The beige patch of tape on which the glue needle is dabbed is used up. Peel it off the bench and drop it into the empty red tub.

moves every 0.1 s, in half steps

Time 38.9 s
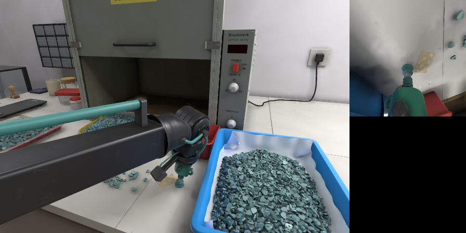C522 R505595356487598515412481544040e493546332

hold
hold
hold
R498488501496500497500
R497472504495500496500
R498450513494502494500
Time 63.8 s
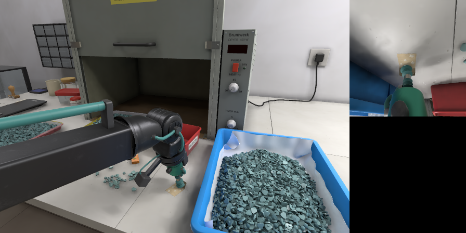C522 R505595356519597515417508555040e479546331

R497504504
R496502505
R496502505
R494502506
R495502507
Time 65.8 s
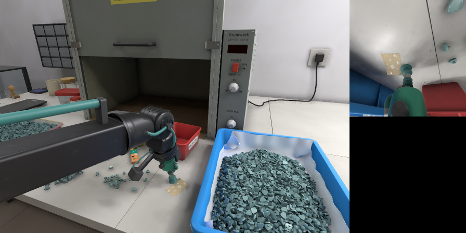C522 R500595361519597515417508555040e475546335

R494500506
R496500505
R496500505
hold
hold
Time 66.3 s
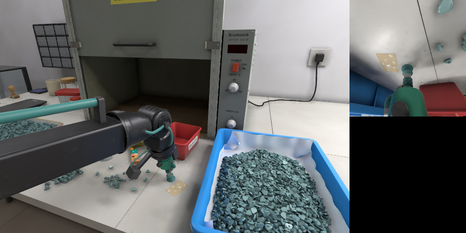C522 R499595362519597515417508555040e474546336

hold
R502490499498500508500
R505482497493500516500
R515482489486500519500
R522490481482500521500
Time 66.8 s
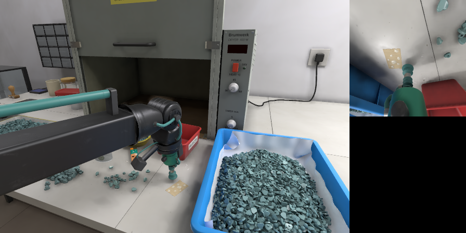C522 R501592360507599507416502554040e479543338

R529500477480500522500
R529508477481500520500
R519512485484500513500
R509516491490500508500
R503514496
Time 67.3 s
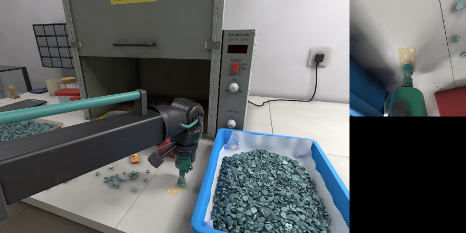C522 R506594356494600494416498554040e492544341

R502510499498500501500
R500508500
R500506500
R500504500500500500460
hold
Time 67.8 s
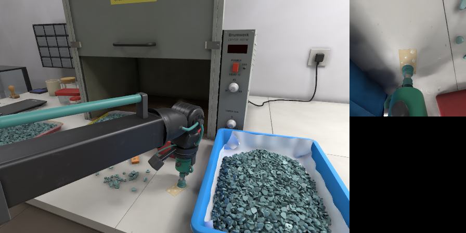C522 R506596356494600494416498554040e492546341

hold
hold
hold
hold
hold
hold
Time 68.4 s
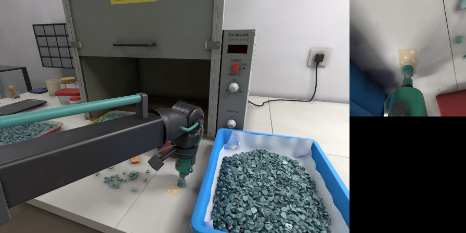C522 R506596356494600494416498554000e492546341

hold
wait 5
R500498500
hold
R500496500
hold
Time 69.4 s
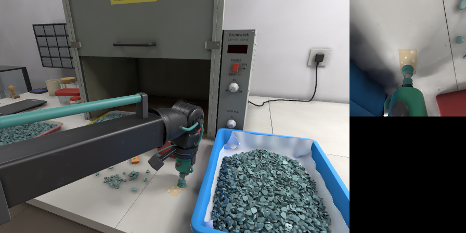C522 R506596356494600494416498554000e492546341

R500494500
hold
hold
R501496502
hold
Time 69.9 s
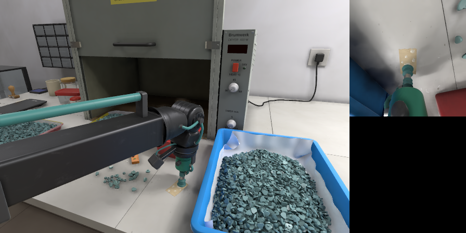C522 R507595356494600494416498554000e492545341

hold
R500500500
hold
hold
R499498498
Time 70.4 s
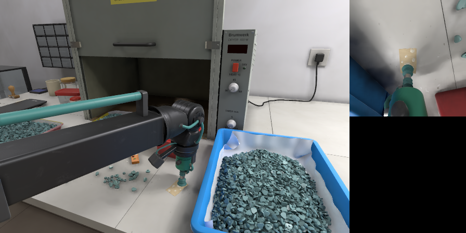C522 R507595356494600494416498554000e492545341

hold
hold
hold
R500500500505500497500
R500498500508500493500
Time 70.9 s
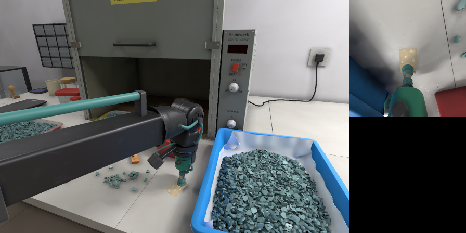C522 R506594356495600496416498554000e492545341

R500496500510500490500
R500496500513500486500
R499496498513500486500
R499496498515500485500
R497496499516500484500
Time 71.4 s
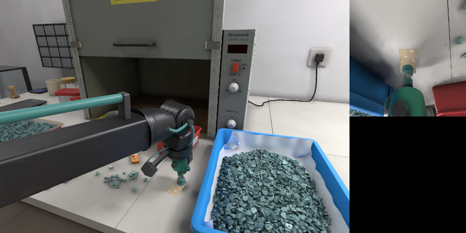C522 R506593356508599508416503554000e486544335

R497496499516500484500
R499496498515500485500
R499496498515500485500
R498496497516500484500
R496496497516500484500
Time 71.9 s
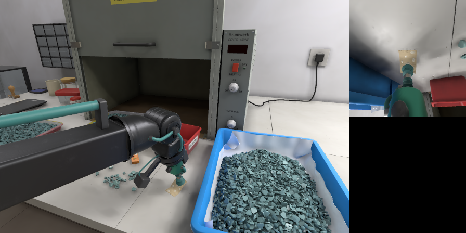C522 R506592355521595521417506555000e478544327

R497496499515500485500
R499498498514500488500
R499498498
hold
hold
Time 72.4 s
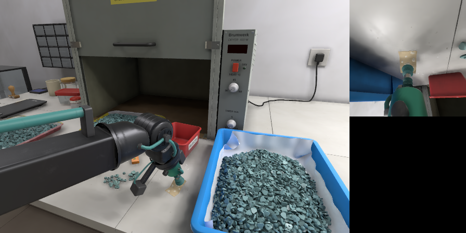C522 R505591355529591530417509556000e474546323

hold
hold
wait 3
R501498502
hold
hold
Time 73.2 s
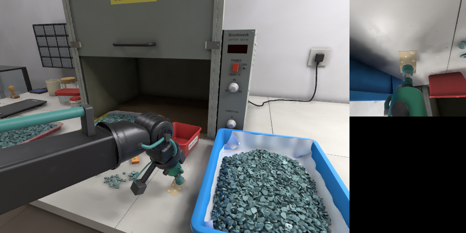C522 R505591355529591530417508556000e474545323

hold
R500498500
hold
hold
hold
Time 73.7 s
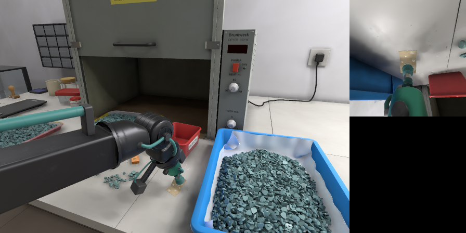C522 R505591355529591530417508556000e474545323

R500498500
hold
R501498502
hold
hold
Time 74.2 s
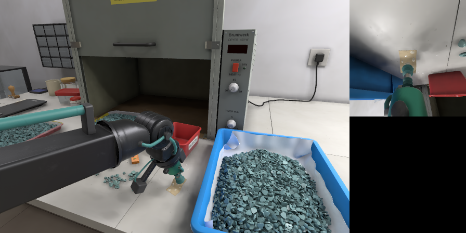C522 R506591355529591530417508556000e474545323

R502498499
hold
R500500500
hold
hold
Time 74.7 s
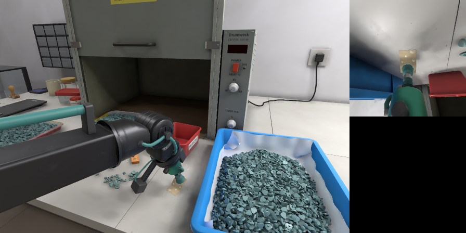C522 R506590355529591530417508556000e474545323

R500496500
R500492500
R500486500
R500480500
R500470500
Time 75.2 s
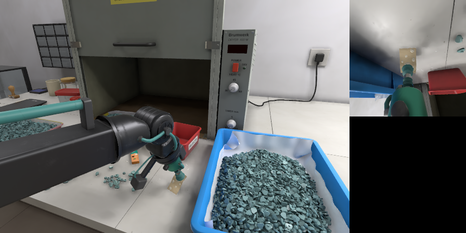C522 R506587355529591530417508556000e474542323

R497460504497500504500
R496438518494500506500
R496418539493500508500
R497422561491500512500
R498440579491500512500
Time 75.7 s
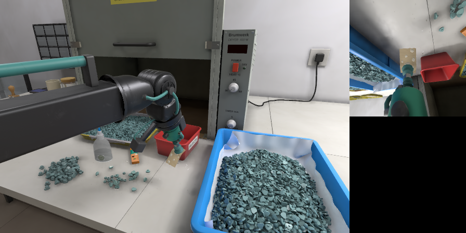C522 R505570363523594525417506555000e477525333

R501462593490500510500
R504480601491498512500
R505496603491498512500
R507506604491500512500
R506514593491500509500
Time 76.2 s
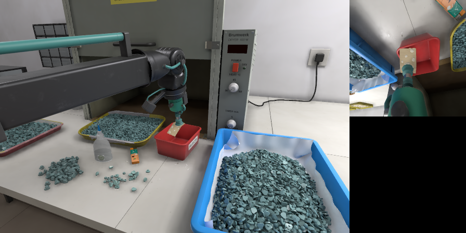C522 R506565391512598516416502554000e484519364

R504518578493500508500
R501514555495500507500
R501508531
R502504512
hold
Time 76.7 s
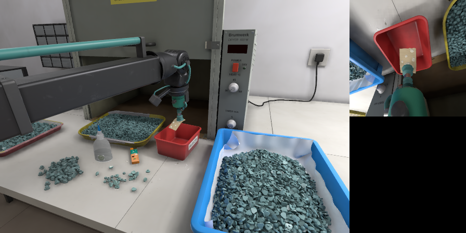C522 R507568404507599512416499554000e488521378

R500500500
hold
R500502500
R500512500
R500524500
R500542500
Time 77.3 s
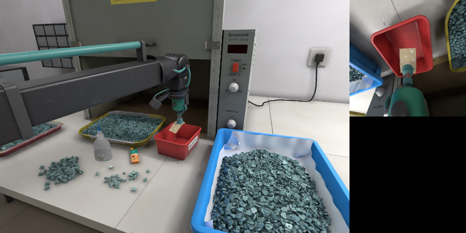C522 R507572404507599512416500554000e488524378

R500558500
R500562500
R500556500
R499542498
R500526500500500500530
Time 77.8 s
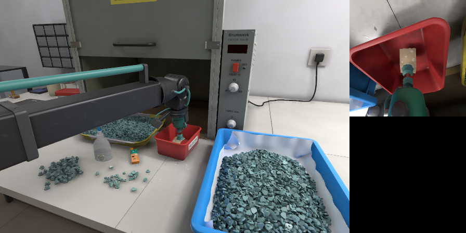C522 R507586404507599512416500554000e488537378

R500512500
hold
hold
hold
hold
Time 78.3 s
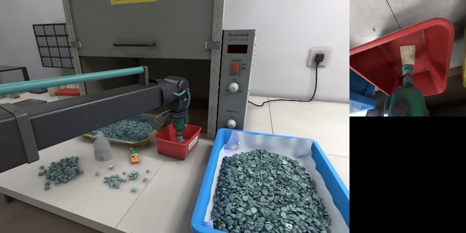C522 R507587404507599512416500554040e488539378

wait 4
R501488497
R500472496
R494448490
R488428482
R481424470
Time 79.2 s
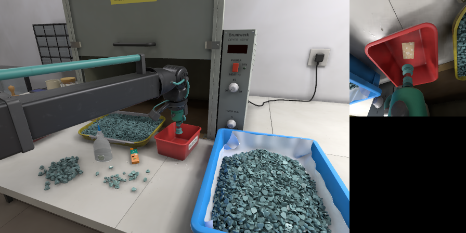C522 R506579402507599512416500554040e487529376

R477438463
R480458468
R485480477
R494492490
R498498497
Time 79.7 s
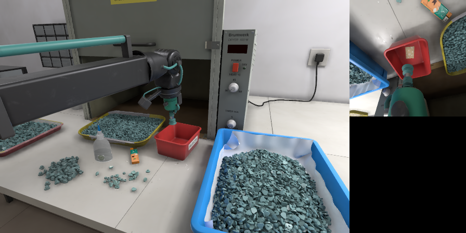C522 R501567394507599512416500554040e482520369

R500500500
hold
hold
hold
hold
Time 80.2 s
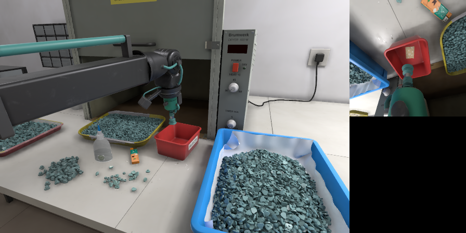C522 R501567394507599512416500554040e482520369

hold
hold
hold
hold
hold
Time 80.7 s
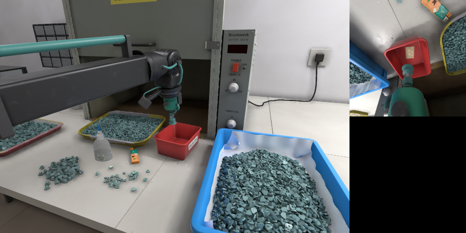C522 R501567394507599512416500554040e482520369

done
